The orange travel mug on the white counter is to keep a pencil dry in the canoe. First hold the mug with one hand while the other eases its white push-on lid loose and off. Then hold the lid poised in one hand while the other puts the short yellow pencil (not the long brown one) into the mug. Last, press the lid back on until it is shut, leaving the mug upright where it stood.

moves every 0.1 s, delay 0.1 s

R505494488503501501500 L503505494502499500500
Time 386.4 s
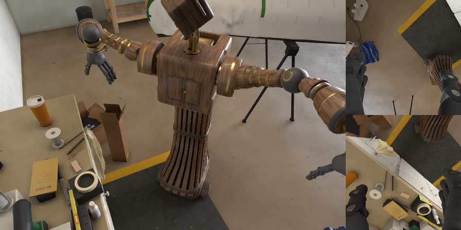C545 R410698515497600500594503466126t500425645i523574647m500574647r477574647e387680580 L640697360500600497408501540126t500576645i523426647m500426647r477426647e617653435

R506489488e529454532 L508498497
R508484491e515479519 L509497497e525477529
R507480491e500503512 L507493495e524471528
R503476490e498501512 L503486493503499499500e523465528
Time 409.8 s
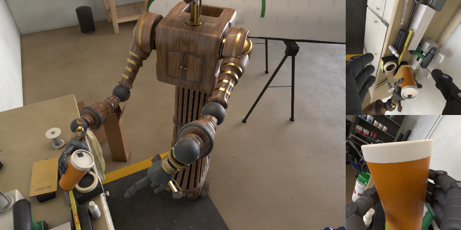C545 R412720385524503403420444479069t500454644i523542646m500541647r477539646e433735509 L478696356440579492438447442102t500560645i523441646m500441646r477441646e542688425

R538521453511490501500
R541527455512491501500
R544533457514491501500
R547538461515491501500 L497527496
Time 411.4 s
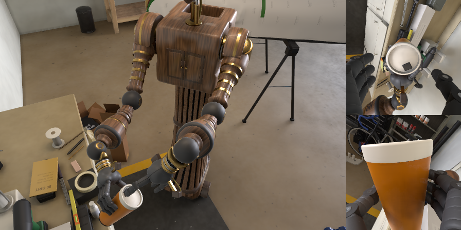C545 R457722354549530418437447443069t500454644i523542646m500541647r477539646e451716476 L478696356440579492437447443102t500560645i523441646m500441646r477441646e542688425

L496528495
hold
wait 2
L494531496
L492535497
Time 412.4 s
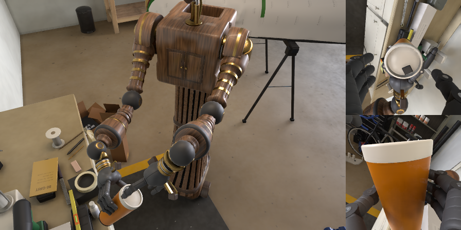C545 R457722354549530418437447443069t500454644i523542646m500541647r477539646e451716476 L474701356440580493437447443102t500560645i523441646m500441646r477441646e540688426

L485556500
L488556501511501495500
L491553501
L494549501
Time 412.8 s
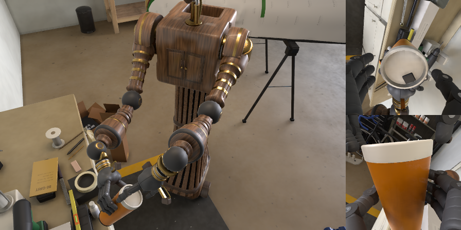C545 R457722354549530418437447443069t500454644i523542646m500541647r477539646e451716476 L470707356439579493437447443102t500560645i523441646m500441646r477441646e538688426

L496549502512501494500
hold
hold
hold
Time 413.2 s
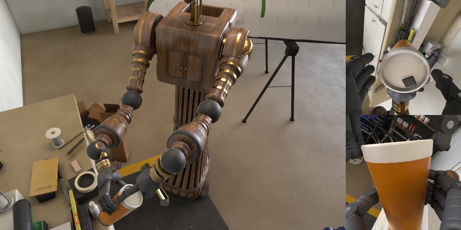C545 R457722354549530418437447443069t500454644i523542646m500541647r477539646e451716476 L469708356440580493437447443102t500560645i523441646m500441646r477441646e538687426

Lt500495500i500505500m500505500r500505500
hold
Lt500495500i500505500m500505500r500505500
L497545502i500506500m500506500r500506500
Li500506500m500506500r500506500
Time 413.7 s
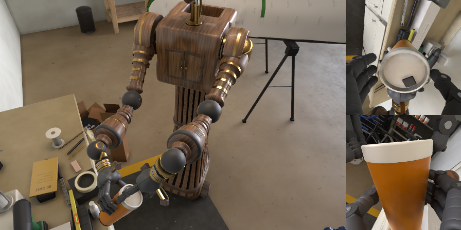C545 R457722354549530418437447443069t500454644i523542646m500541647r477539646e451716476 L469708356440580493437447443091t500556645i523447646m500447646r477447646e538687426

Lt500498500i500506500m500506500r500506500
Lt500497500i500506500m500506500r500506500
Lt500496500i500506500m500506500r500506500
Lt500495500i500505500m500501500r500505500
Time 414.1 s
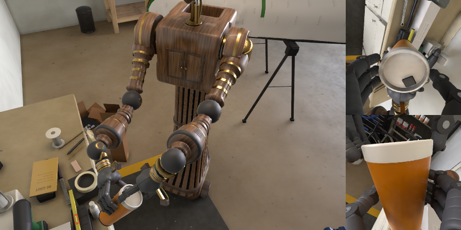C545 R457722354549530418437447443069t500454644i523542646m500541647r477539646e451716476 L469708356440580493437447443084t500554645i523454646m500452646r477454646e538687426

Lt500498500i500505500r500505500
Lt500500501i500505500r500505500
Li500505500r500505500
Lt500488500m500505500
Lt500467496i500513499m500516500r500513499
Lt500450487i500522496m500525497r500523496
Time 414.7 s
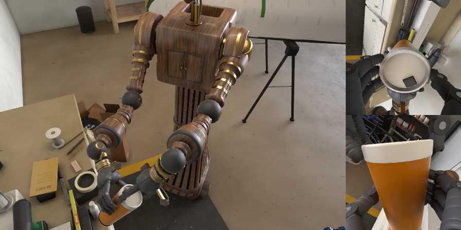C545 R457722354549530418437447443069t500454644i523542646m500541647r477539646e451716476 L469708356440580493437447443083t500553645i523459646m500453646r477458646e538687426

Lt500447484i500527495m500528496r500527495
Lt500448483i500529494m500531495r500529494
Lr500530494
hold
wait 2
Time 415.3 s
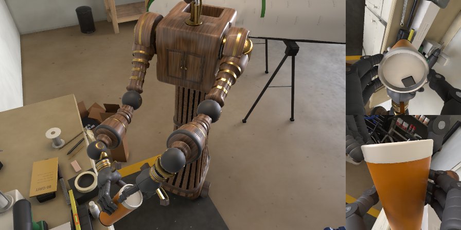C545 R457722354549530418437447443069t500454644i523542646m500541647r477540646e451716476 L469708356440580492437447443078t500549645i523459646m500453646r477458646e538687426

L498546503
L499544502
L500542502512501496500
L502541502
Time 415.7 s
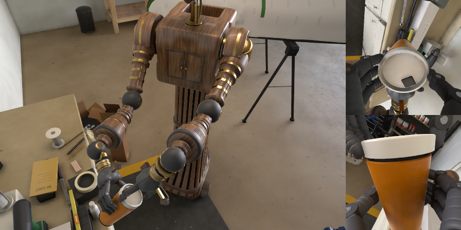C545 R457723354549530418437447443069t500454644i523542646m500541647r477539646e451716476 L469706355440579492437447443078t500549644i523459646m500453646r477458646e538686426

L503540502511501495500
L502535501
L502533501
L502530500510501496500
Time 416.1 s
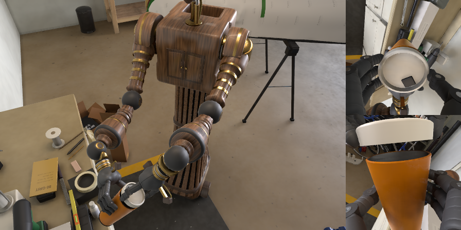C545 R457722354549530418437447443069t500454644i523542646m500541647r477539646e451716476 L472704356440580493437447443078t500549644i523459646m500453646r477458646e539688426

L503526500509501496500
L504522499
L505520498509501497500
L504517497508501497500
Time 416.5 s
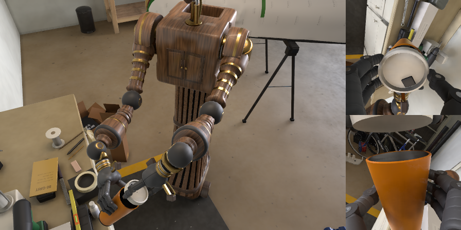C545 R457722354549530418437447443069t500454644i523542646m500541647r477539646e451716476 L474701356440580493437447443078t500549644i523459646m500453646r477458646e540688426

L503519497
L501521497508500497500
L499524497
hold
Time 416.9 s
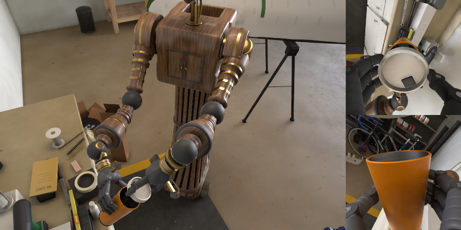C545 R457722354549530418437447443069t500454644i523542646m500541647r477539646e451716476 L477697357440579493437447443078t500549644i523459646m500453646r477458646e541688425

hold
hold
R498541497507499497500t500545487i500474496m500474495r500475496
R491543498506500497500t500539491i500478497m500478496r500479497
R480542503504502497500t500533494i500481498m500481497r500482498
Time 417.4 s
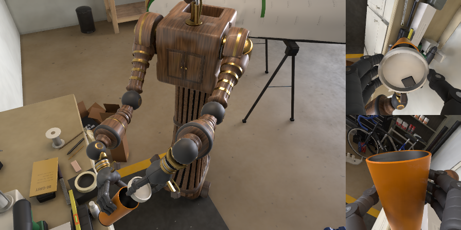C545 R455723355548529417436447444069t500454644i523543646m500541647r477540647e450716477 L477697357440579493437447443078t500549644i523459646m500453646r477458646e542688425

R469537508502503496500t500526497i500485499m500485498r500486499
R457530516499505495500t500520498i500488499m500488498r500489499
R450521523496508494500t500518499 L496528497
R447516529495509495500t500517499i500489499m500489499r500490499
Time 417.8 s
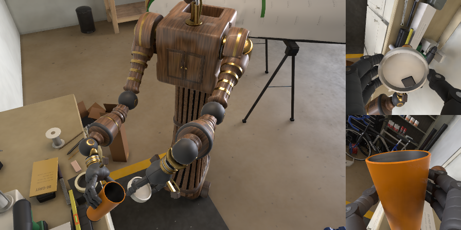C545 R437723363541519411429445456070t500453645i523543647m500541646r477540647e443724487 L477697357440579493437447443078t500549644i523459646m500453646r477458646e542688425

R448509532494509496500t500516499i500490499m500490499r500491499
R449504535493510496500i500491499m500491499r500492499
R450502537493511496500t500515499 L497529496
R452500539493511497500i500492499m500492499r500493499
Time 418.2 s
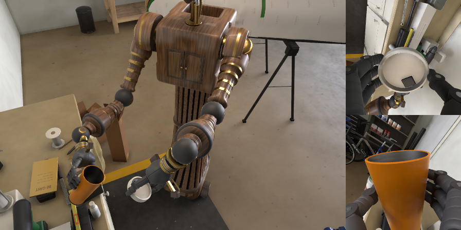C545 R417721381528507404422444473071t500452645i523542646m500541646r477539647e434734506 L477697357440579493437447443078t500549644i523459646m500453646r477458646e542688425

R454499541493512497500
R454500542494513496500
R453501543495514496500
R452504543496515497500t500514500
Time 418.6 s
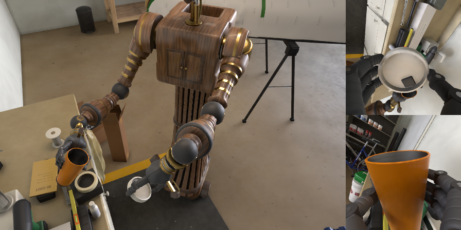C545 R400720398513499401416446490071t500452645i523542646m500541646r477539646e427738523 L477697357440579493437447443078t500549644i523459646m500453646r477458646e542688425

R452505543496516497500
R452504543496518496500
R452503542496519496500
R451503542496520497500
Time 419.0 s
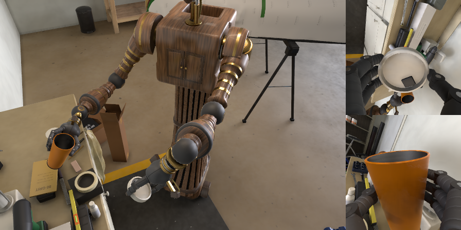C545 R382720418489493401413452513071t500451645i523542646m500540646r477539646e419736546 L477697357439579493437447443078t500549644i523459646m500453646r477458646e542688425

R450504542495521497500
R450503541495522498500
R449503541495522498500
R449503541495523499500
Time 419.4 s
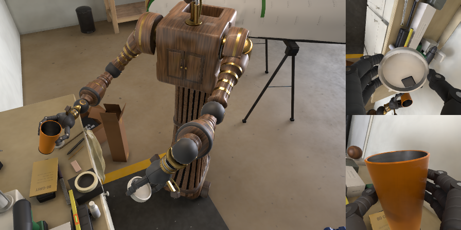C545 R363720438461489409419458540071t500451645i523542646m500540646r477539646e412729563 L477697357439579493437447443078t500549644i523459646m500453646r477458646e542688425

R450503541494524499500
R450504543494524499500
R451504544494524499500
R452506545493525499500
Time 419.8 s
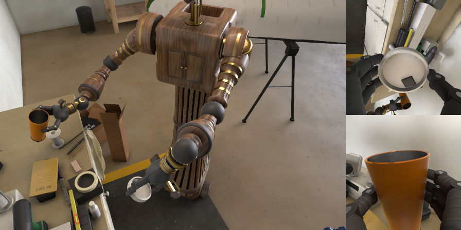C545 R344721457434484427434465567071t500451645i523542646m500540646r477539646e408722572 L477697357439579493437447443078t500549644i523459646m500453646r477458646e542688425

R454509546492524498500
R456513548492524497500
R459517549493523497500
R462521550493523496500
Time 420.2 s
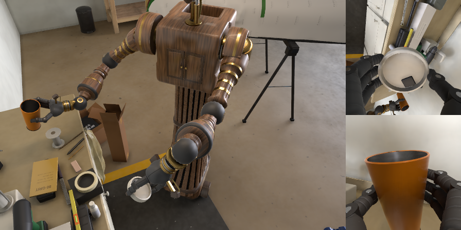C545 R326726480412482457461478589071t500451645i523542646m500540646r477539646e407720575 L477697357440579493437447443078t500549644i523459646m500453646r477458646e542688425

R465524550492522494500
R469529550492521493500
R472532549493521493500
R476535548493520492500
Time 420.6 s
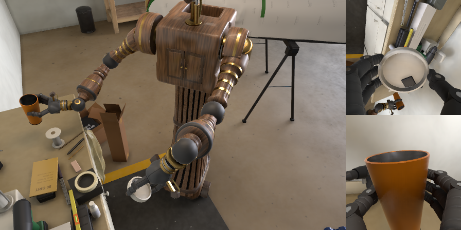C545 R315737502402489486487491599071t500451645i523542646m500540646r477539646e408721575 L477697357440579493437447443078t500549644i523459646m500453646r477458646e542688425

R481536545494518492500
R486537537495515494500
R489536528496512496500
R492532518498507498500
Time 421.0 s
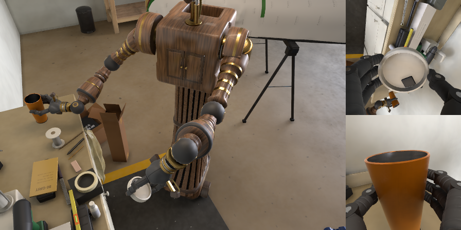C545 R310753518400499507507499600071t500451645i523542646m500540646r477539646e411724572 L477697357440579493437447443078t500549644i523459646m500453646r477458646e542688425

R495527509499504499500t500515499i500493500m500493500r500494500
R496520504
R496513502
R497509501
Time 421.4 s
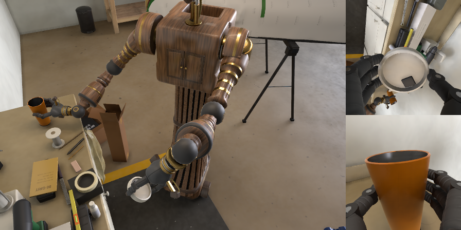C545 R310761520401500510510500599071t500452645i523542646m500541647r477540647e413728569 L477697357440579493437447443078t500549644i523459646m500453646r477458646e542688425

R497506501
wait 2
R496504501
hold
Rt500514499i500495500r500495500
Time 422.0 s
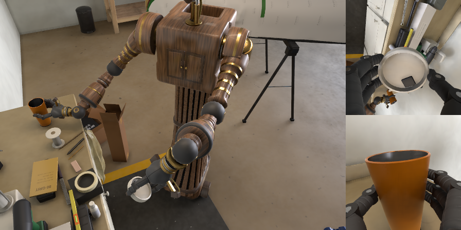C545 R310762520401500510510500599071t500452645i523543646m500541647r477540647e414729568 L477697357440579493437447443078t500549644i523459646m500453646r477458646e542688425

Rt500507502i500500501m500498501r500501501
Rt500494504i500526500m500507503r500526501
Rt500480503i500541494m500522502r500546493
Rt500476500i500546487m500526500r500550486
Rt500479497i500532486
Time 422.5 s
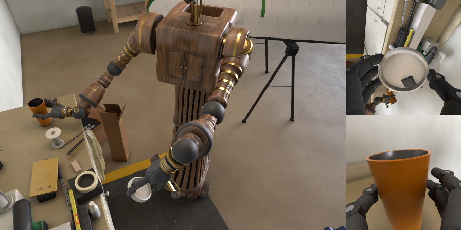C545 R310762520401501510510500599087t500446648i523565647m500550649r477564648e414729568 L477697357440579493437447443078t500549644i523459646m500453646r477458646e542688425

Ri500521487m500513497r500518489
Rt500494498i500511492m500507498r500511491
Rt500496498i500506495r500507494
R497502501t500502499m500497500
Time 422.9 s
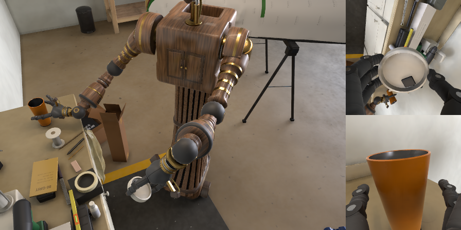C545 R310762520401501510510500599126t500426646i523601631m500573647r477600631e414729568 L477697357440579493437447443078t500549644i523459646m500453646r477458646e542688425

R502501501t500510499m500489500
R509498500t500511500m500489500
R520495499500500501500t500510499m500490499
R529492497501499501500t500508499m500490499
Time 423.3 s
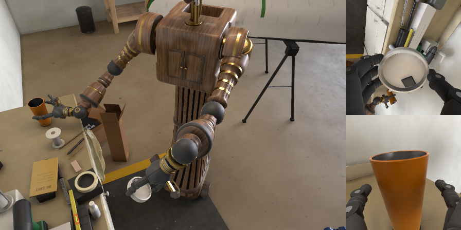C545 R312761519401500510510500599111t500434645i523602629m500563647r477602629e414728570 L477697357440579493437447443078t500549644i523459646m500453646r477458646e542688425

R535490493503496502500t500507500m500489500
R536490489506492503500t500506500m500488500
R533492485509487504500t500506500m500488498
R530494481512482506500t500507500m500488494
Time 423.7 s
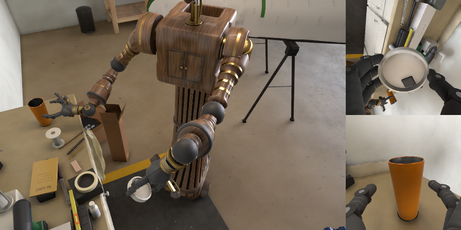C545 R330755515400498500500493600088t500443645i523602629m500549647r477603629e419727581 L477697357439579493437447443078t500549644i523459646m500453646r477458646e542688425

R528496478514480507500t500508500m500487487
R527498477515479507500t500509499m500488486
R525499476516479507500t500509496m500490490
R524501475517479507500t500510493m500490496
